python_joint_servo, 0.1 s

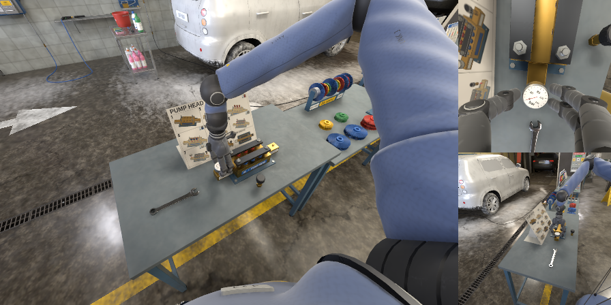R joints 111 29 -124 121 -61 4 -21, 631 -113 85, 0 0 -100, -95 -32 0, 52, tips 0 -38 177, 15 37 178, -15 37 178. Torso joints 720. Base. Head -15 46. Camera 135 -26 696, 67 -18 -72, -26 -97 0
arm.servo_j([1.937, 0.505, -2.158, 2.113, -1.070, 0.071, -0.364])
arm.gripper.move(0.052)
arm.move_thumb(0.000, -0.038, 0.177)
arm.move_index(0.015, 0.037, 0.178)
arm.move_middle(-0.015, 0.037, 0.178)
torso.move(0.720)
base.move(0.000, 0.000, 0.000)
head.move(-0.261, 0.805)

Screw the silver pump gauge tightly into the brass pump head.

arm.servo_j([1.961, 0.490, -2.190, 2.115, -1.037, 0.080, -0.792])
arm.move_index(0.015, 0.036, 0.178)
